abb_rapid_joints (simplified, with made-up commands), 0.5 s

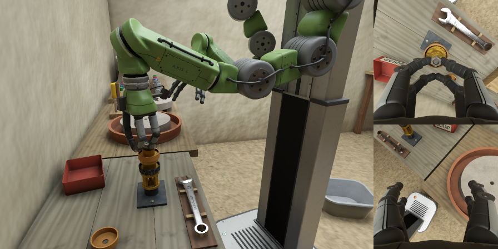R joints 32 -31 16 147 155 148 169, 328 -192 185, 46 35 -82, 50 -86 -9, 126, tips 18 -74 147, 18 74 147, -18 74 147, -18 -74 147. L joints -8 15 46 54 116 153 51, 576 129 161, 0 0 -100, -29 96 0, 15, tips 18 15 146, 18 -16 147, -18 -5 143, -18 6 143. Torso joints 745. Base. Camera 670 680 425, -35 -87 -36, -93 37 -1
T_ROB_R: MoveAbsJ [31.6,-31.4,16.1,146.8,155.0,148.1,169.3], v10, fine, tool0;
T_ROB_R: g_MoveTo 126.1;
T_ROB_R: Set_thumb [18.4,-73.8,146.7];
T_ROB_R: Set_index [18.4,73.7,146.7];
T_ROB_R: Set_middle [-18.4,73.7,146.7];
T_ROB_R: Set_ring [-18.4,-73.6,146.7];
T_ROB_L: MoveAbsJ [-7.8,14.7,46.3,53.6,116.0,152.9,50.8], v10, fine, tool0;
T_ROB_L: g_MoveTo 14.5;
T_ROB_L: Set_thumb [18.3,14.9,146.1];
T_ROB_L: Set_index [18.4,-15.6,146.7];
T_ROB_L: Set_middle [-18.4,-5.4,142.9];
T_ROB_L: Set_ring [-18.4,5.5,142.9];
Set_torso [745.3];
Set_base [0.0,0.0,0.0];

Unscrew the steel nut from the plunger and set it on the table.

T_ROB_R: MoveAbsJ [31.6,-30.3,13.8,147.7,155.3,147.7,169.4], v20, fine, tool0;
T_ROB_L: MoveAbsJ [-6.5,8.9,52.6,53.0,116.5,152.3,114.8], v60, fine, tool0;
T_ROB_L: g_MoveTo 0.1;
T_ROB_L: Set_thumb [18.8,0.8,139.5];
T_ROB_L: Set_index [18.4,7.7,135.0];
T_ROB_L: Set_middle [-18.4,7.6,137.0];
T_ROB_L: Set_ring [-18.4,-7.2,136.8];
Set_torso [747.7];
Set_base [0.1,0.0,0.0];
